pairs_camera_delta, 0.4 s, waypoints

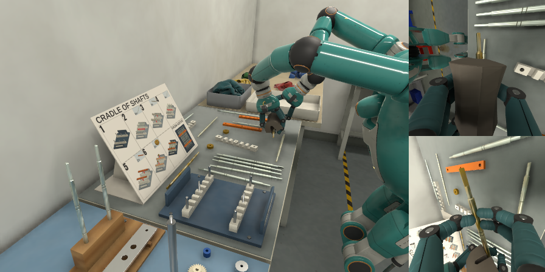R 302 -91 1180, -59 63 50, 73 69 -1, 3, tips 0 -10 128, 12 8 129, -12 12 131. L 288 -23 1081, 36 89 26, -85 20 49, 6, tips 0 12 144, 12 -11 145, -12 -10 145. Base. Camera 554, 1 -90 -43

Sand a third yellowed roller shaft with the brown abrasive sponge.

R: position x=-1 y=+0 z=+0 rotation rx=+2.2 ry=-1.9 rz=+5.3 grip=-3 thumb thumb_x=+0 thumb_y=+15 thumb_z=-11 index index_x=+0 index_y=-12 index_z=-7 middle middle_x=+0 middle_y=-19 middle_z=-14 | L: position x=-15 y=+18 z=-39 rotation rx=-2.3 ry=+2.4 rz=-5.0 grip=+2 thumb thumb_x=+0 thumb_y=+1 thumb_z=+0 index index_x=+0 index_y=-1 index_z=+0 middle middle_x=+0 middle_y=-1 middle_z=+1 | base forward=+0 left=+0 turn_left=+0.0
